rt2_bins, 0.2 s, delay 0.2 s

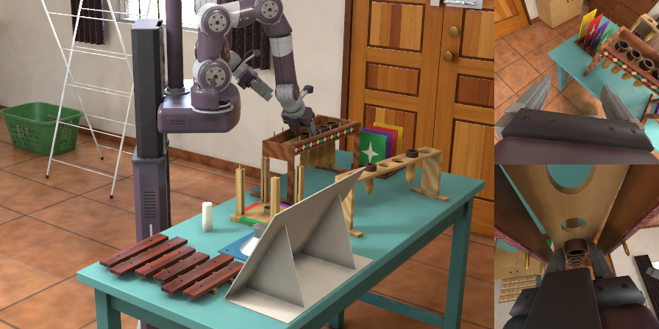R 370 -15 200, 34 56 -76, -85 52 1, 49. L 266 298 259, 75 -10 -65, -9 -99 4, 94. Base. Camera 72 -2467 926, 4 95 -32, 100 -4 0

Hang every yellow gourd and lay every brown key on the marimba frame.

0 129 127 146 128 128 128 122 128 128 128 128 128 128 0 128 128 128
